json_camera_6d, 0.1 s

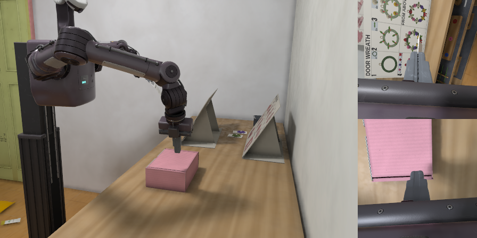R -4 107 1068, 5 86 51, 97 7 -22, 0. L -172 -231 1795, 59 77 -25, -71 64 28, 0. Base. Camera 503, 2 -97 -23
{"right": {"position": [-0.004, 0.107, 1.068], "rotation": [0.223, -0.509, 0.831, 0.973, 0.068, -0.219], "gripper": 0.000}, "left": {"position": [-0.172, -0.231, 1.795], "rotation": [-0.377, -0.008, -0.926, -0.712, 0.643, 0.284], "gripper": 0.000}, "base": [0.000, 0.000, 0.000]}

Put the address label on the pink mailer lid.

{"right": {"position": [-0.004, 0.107, 1.068], "rotation": [0.223, -0.508, 0.832, 0.973, 0.068, -0.219], "gripper": 0.000}, "left": {"position": [-0.172, -0.231, 1.795], "rotation": [-0.378, -0.009, -0.926, -0.712, 0.643, 0.284], "gripper": 0.000}, "base": [-0.002, -0.034, 0.028]}
